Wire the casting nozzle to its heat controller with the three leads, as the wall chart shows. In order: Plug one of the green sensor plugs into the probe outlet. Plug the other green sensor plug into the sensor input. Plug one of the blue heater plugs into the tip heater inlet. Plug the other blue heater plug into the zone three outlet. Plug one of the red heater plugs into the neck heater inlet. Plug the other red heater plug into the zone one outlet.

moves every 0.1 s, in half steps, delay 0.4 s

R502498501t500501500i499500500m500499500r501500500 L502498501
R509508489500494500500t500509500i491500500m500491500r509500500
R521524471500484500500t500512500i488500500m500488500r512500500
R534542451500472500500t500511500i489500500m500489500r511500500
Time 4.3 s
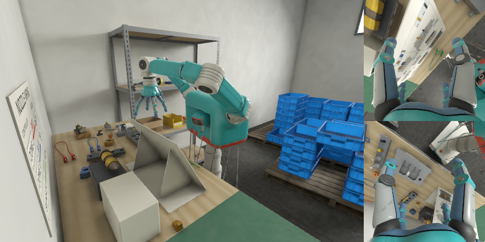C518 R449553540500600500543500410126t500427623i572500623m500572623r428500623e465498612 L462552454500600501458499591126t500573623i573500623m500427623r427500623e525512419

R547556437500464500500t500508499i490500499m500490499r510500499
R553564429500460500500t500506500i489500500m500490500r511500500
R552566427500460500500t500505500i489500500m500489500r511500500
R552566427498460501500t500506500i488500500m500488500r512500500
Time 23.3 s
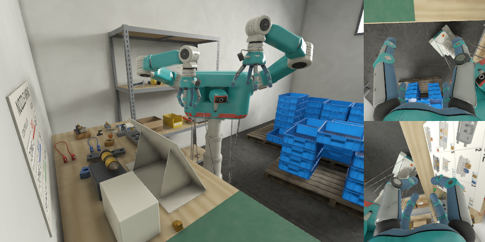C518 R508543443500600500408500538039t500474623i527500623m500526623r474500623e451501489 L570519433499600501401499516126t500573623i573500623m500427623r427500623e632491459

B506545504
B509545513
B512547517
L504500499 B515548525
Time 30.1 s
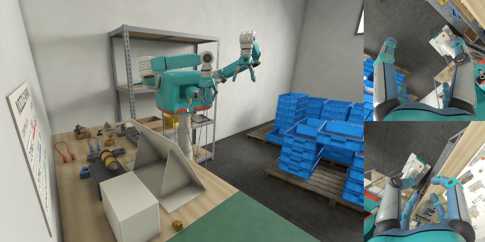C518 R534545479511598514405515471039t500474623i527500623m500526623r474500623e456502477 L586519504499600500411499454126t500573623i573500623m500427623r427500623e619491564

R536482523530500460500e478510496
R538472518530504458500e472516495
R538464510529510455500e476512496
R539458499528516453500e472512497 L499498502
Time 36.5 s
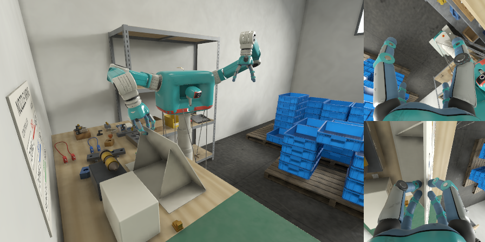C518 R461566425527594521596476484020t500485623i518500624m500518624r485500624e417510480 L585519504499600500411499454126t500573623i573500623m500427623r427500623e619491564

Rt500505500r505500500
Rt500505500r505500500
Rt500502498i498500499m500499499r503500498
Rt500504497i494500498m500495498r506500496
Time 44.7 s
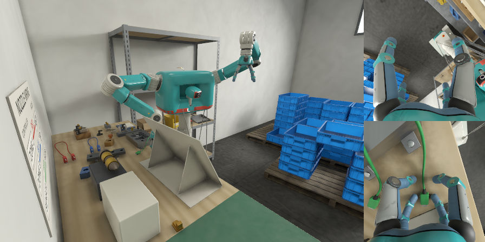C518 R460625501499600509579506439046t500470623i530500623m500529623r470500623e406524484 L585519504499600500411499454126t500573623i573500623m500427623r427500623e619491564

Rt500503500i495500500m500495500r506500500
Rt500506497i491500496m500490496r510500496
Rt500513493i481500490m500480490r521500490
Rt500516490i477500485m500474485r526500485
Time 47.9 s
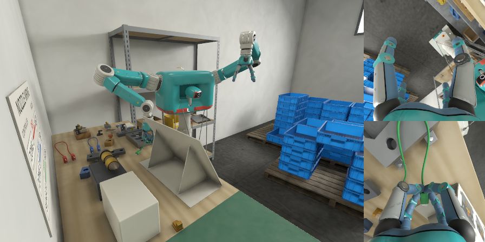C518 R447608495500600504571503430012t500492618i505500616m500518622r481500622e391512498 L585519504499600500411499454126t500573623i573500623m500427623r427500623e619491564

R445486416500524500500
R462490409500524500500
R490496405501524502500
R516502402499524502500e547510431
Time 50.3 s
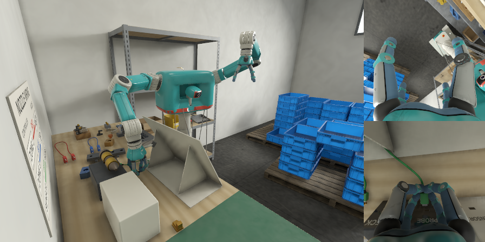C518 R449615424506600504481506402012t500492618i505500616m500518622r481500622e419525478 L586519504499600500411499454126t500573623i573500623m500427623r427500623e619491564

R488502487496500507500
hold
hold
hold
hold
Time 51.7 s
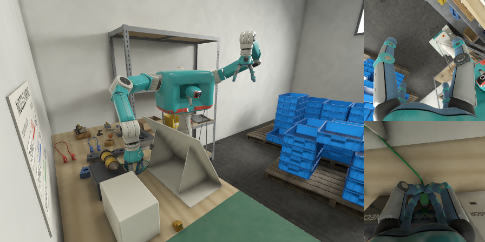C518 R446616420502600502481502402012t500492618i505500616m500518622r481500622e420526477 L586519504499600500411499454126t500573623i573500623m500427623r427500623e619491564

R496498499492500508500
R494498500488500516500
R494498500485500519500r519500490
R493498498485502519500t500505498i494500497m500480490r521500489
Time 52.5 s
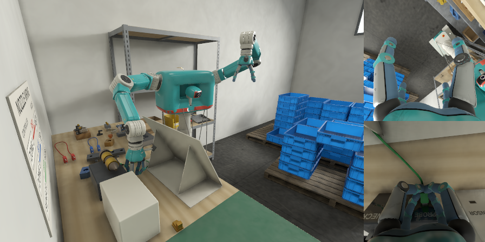C518 R446617420492599494482493402012t500492618i505500616m500518622r480500623e421524477 L586519504499600500411499454126t500573623i573500623m500427623r427500623e619491564

R474492489t500502500i497500500m500485493r517500493
Rt500501500i499500500m500487494r515500494
R481500491499502504500i499500500m500488494r514500494
Rt500500501i501500501m500489495r513500495
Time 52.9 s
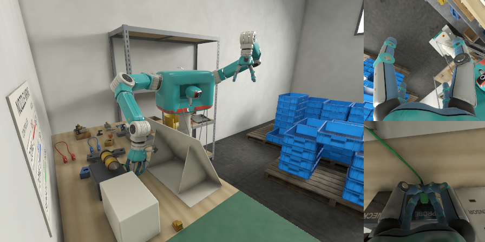C518 R446617420485598488482486403012t500492619i506500617m500517623r480500623e422522477 L586519504499600500411499454126t500573623i573500623m500427623r427500623e619490564

Rt500498502i503500502m500492496r510500496
Rt500497502i504500502m500493497r508500496
R479502493t500496503i505500503m500494498r507500497
R475504492i505500502m500495498r506500498
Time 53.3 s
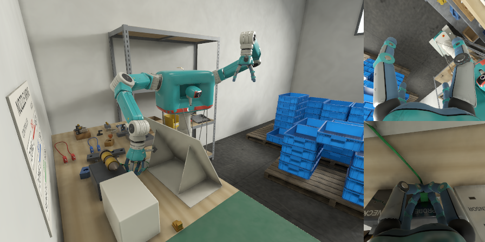C518 R445616419485598489482486403012t500492619i506500618m500518623r480500624e422522477 L586519504499600500411499454126t500573623i573500623m500427623r427500623e619490564

R475504491t500496503
Rm500496498
R480506495499500502500r506500498
Ri501500501
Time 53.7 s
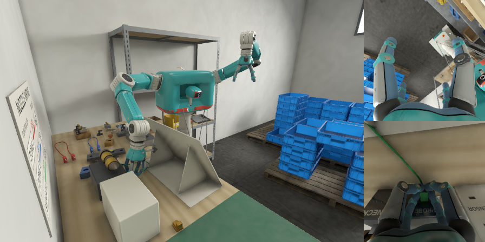C518 R445616419485598489482486403013t500491619i510500621m500518623r480500624e422522477 L586519504499600500411499454126t500573623i573500623m500427623r427500623e619491564

Rt500500501i502500501m500497499r504500499
hold
hold
hold
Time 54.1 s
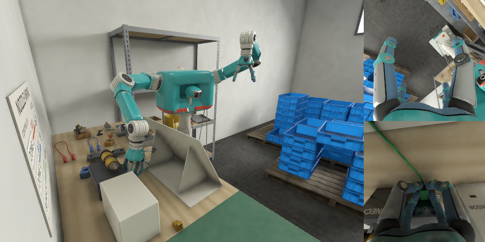C518 R444616418485598488483485403018t500487622i513500621m500518623r480500624e422522477 L586519504499600500411499454126t500573623i573500623m500427623r427500623e619491564

hold
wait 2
R492502502
R499502504
R501502504
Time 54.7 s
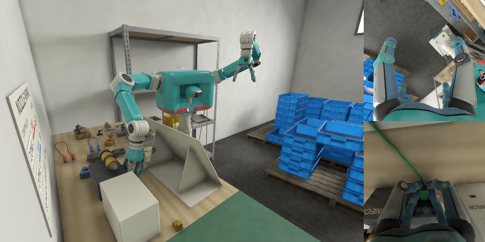C518 R444616418484598487483485403019t500486623i514500622m500518623r480500624e422522477 L586519504499600500411499454126t500573623i573500623m500427623r427500623e619491564

hold
hold
hold
R499500504
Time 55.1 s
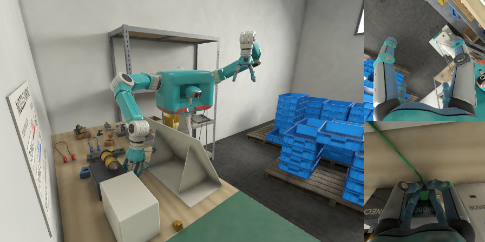C518 R444616418484598487482484403019t500486623i514500622m500519623r480500624e422522477 L585519504499600500411499454126t500573623i573500623m500427623r427500623e619491564

R502500506
hold
hold
R499498504m500496499
R499498502t500493500i506500501m500501499r499500499
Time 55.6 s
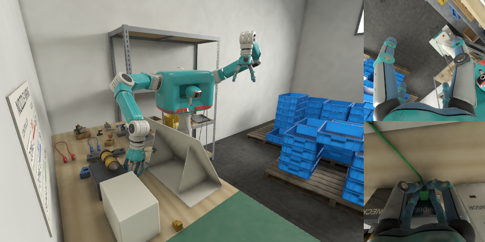C518 R444616418484598487482484403020t500486623i514500622m500520624r479500624e422522477 L585519504499600500411499454126t500573623i573500623m500427623r427500623e619490564

Rt500482501i517500502m500512500r489500500
R499498502t500476500i524500501m500519500r482500499
Rt500480500i520500500m500518500r483500499
Rt500500499i502500499m500503499r499500499
Rt500504500i497500500m500502500r503500500
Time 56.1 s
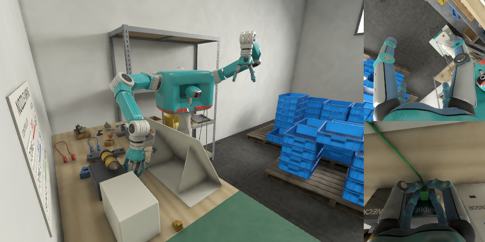C518 R444616418484598488482485403024t500483623i517500623m500521623r478500624e422522477 L585519504499600500411499454126t500573623i573500623m500427623r427500623e619491564

R496494499i495500500r505500500
Rt500501500
R496496499m500503501
hold
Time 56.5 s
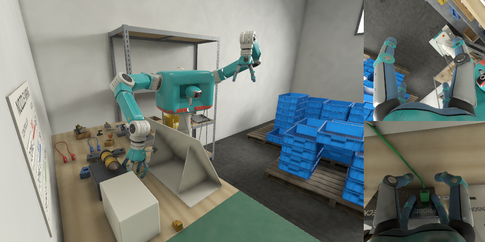C518 R445616419484598488482485403050t500466623i534500623m500530623r465500623e422522477 L586519504499600500411499454126t500573623i573500623m500427623r427500623e619490564

Rm500504501
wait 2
R509478510e501478502
R520458521t500501500r501500500
R520442534503504497500m500501500
R504440545506508492500m500498500
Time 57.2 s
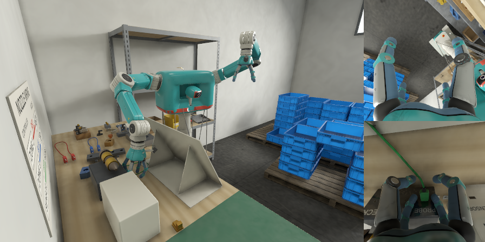C518 R445616419484598488482485403047t500469623i531500624m500530623r469500623e422522477 L586519504499600500411499454126t500573623i573500623m500427623r427500623e619490564

R479452558510518483500
R456470573514530475500
R443490585514536477500
R441506587508536485500e429484551
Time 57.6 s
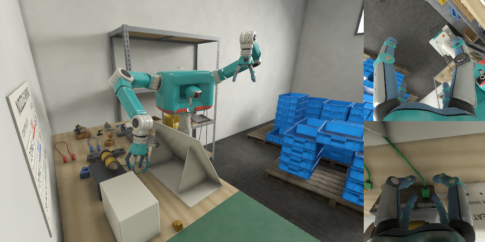C518 R448609423484598489481486403050t500469623i531500624m500533624r469500623e421516478 L586519504499600500411499454126t500573623i573500623m500427623r427500623e619491564

R442518583504536493500
R440526577501536498500
R438536559500534500500
R436542539500534500500
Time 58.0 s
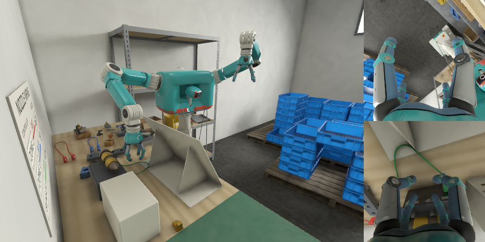C518 R440603437497600498462498408047t500470623i531500624m500531624r470500623e404510487 L585519504499600500411499454126t500573623i573500623m500427623r427500623e619491564

R447538513500528500500
R461532494500518500500
R481516491500508500500
R493504496
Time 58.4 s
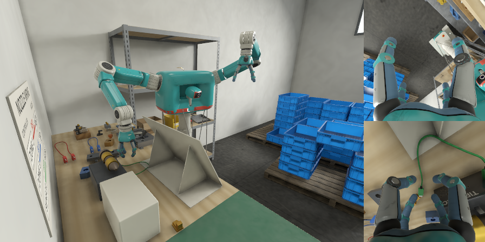C518 R427609453500600500439500421047t500470623i531500624m500531624r470500623e393508497 L585519504499600500411499454126t500573623i573500623m500427623r427500623e619491564

hold
hold
hold
R502520499500488494500
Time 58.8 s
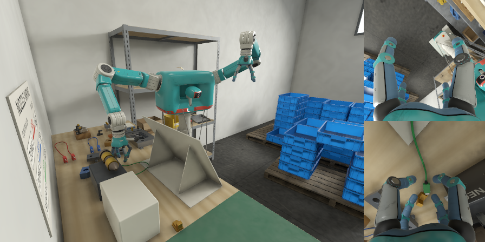C518 R419616454500600500428500431047t500470623i531500624m500531624r470500623e391511498 L585519504499600500411499454126t500573623i573500623m500427623r427500623e619491564

R501542498501480487500
R500548500501484489500
R500538500
R500518500
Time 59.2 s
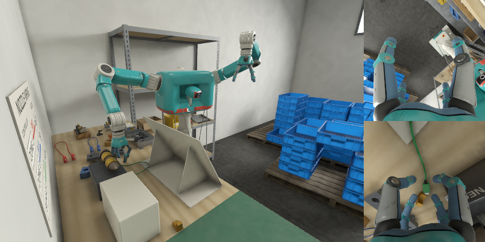C518 R419616453500600500428500431047t500470623i531500624m500531624r470500623e392511498 L585519504499600500411499454126t500573623i573500623m500427623r427500623e619491564

Rm500501500
R501506502t500509500i491500500m500492501r508500501
Rt500513500i487500500m500489501r511500501
Rt500512499i487500499m500489500r511500500
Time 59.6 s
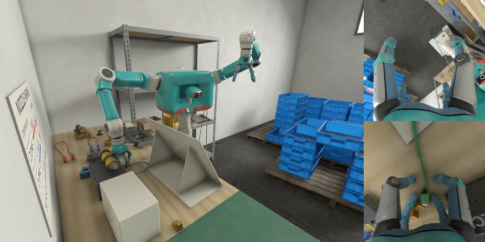C518 R419625453507600501435505424046t500470623i531500624m500530623r470500623e394516495 L585519504499600500411499454126t500573623i573500623m500427623r427500623e619491564

Rt500506500i493500500m500494500r506500500
Rt500503500i495500500m500494500r506500500
R501506504t500503499i495500498m500494498r506500498
Rt500510494i484500491m500483492r517500492
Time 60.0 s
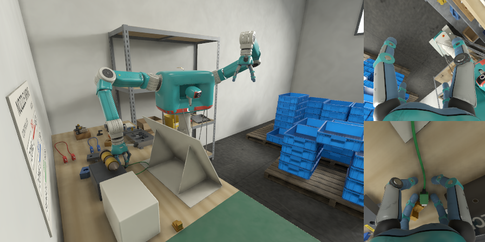C518 R419625453506600500435504424036t500477624i525500624m500526624r474500623e394516494 L585519504499600500411499454126t500573623i573500623m500427623r427500623e619491564

Rt500516490i476500485m500474485r526500485
Ri481500487r524500486
Rt500510494i485500490m500473484r527500484
Rt500506497r528500484
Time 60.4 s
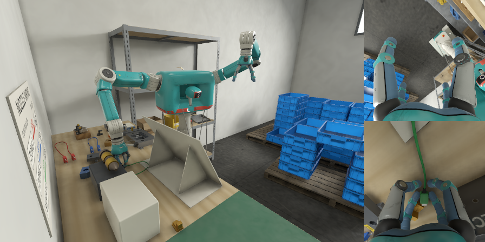C518 R419625453506600500436504424023t500484623i517500623m500521623r479500623e394516494 L585519504499600500411499454126t500573623i573500623m500427623r427500623e619491564

Ri487500491
Ri487500492m500474485r527500485
R501502504t500505497i489500493m500476486r525500486
Rt500505497i490500493m500477487r524500487
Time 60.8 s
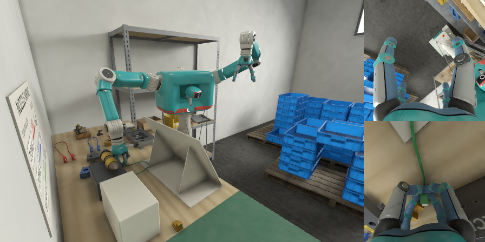C518 R419625453506600501436505424009t500495616i505500617m500518622r480500622e394516494 L585519504499600500411499454126t500573623i573500623m500427623r427500623e619491564

Rt500504498i491500494m500478488r523500488
R501498504t500503498i492500495m500480489r522500489
R501492504t500503499i493500496m500480490r521500490
R501480504t500502499i494500497m500481491r520500491
R499464502m500482491r519500491
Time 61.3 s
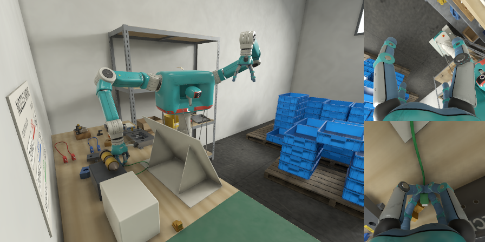C518 R419625453507600501436505424010t500494618i505500617m500518622r480500622e394516494 L585519504499600500411499454126t500573623i573500623m500427623r427500623e619491564

R499456502t500501499i496500497m500484492r517500492e490476515
R499454502t500499500i498500498m500486493r515500493e488476518
R500462500t500499501i500500499m500488495r513500495e493482512
Rt500499501r512500495e496492507
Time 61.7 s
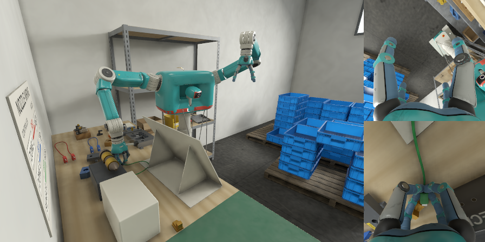C518 R419623453507600501436505424012t500493618i506500618m500518623r481500623e393515495 L585519504499600500411499454126t500573623i573500623m500427623r427500623e619491564

Rt500501500i498500499m500486493r515500493
Ri498500499r515500493
Rt500493503i510500505m500498500r504500500
R505488505501498502500t500492504i511500506
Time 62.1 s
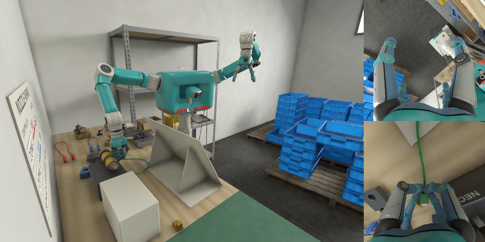C518 R419615453507600501436505424013t500491619i506500617m500518623r480500623e391511499 L585519504499600500411499454126t500573623i573500623m500427623r427500623e619491564

R517470510499496504500m500497501r505500500
R533454507498494509500r507500498
R549446497498492509500m500494499r508500498
R557450480500490506500m500493498r508500498
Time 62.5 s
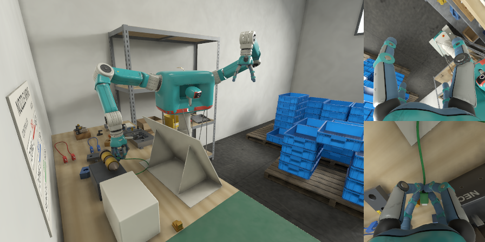C518 R419615453507600501436505424017t500488621i510500620m500519623r479500624e391510499 L585519504499600500411499454126t500573623i573500623m500427623r427500623e619491564

R556460464499488504500m500492497r508500497
R547472460501490502500r509500497
R538480465500492500500m500491496
R523488477m500490496r509500496
